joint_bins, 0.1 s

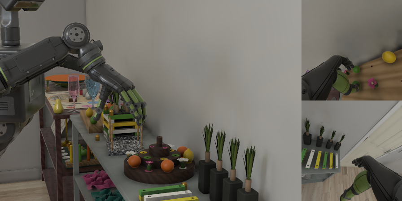R joints 77 86 -51 109 -103 84 -147, 433 -456 317, 0 1 -100, 98 -22 0, 96, tips 15 -12 123, 21 106 124, 4 106 125, -13 107 122, -28 104 102. L joints 89 102 -110 66 87 -24 6, 309 807 112, 7 21 -97, -79 -58 -18, 51, tips 15 -14 124, 24 -79 125, 6 -80 125, -10 -41 66, -22 -39 60. Torso joints 423. Base. Camera 535 -1561 580, -2 98 -19, 100 2 1

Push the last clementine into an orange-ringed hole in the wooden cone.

128 128 128 129 128 129 129 255 128 128 128 128 128 128 128 128 128 128 128 128 128 128 128 128 128 127 127 131 128 125 134 128 128 128 128 128 128 128 128 128 128 128 128 128 128 128 128 121 141 128
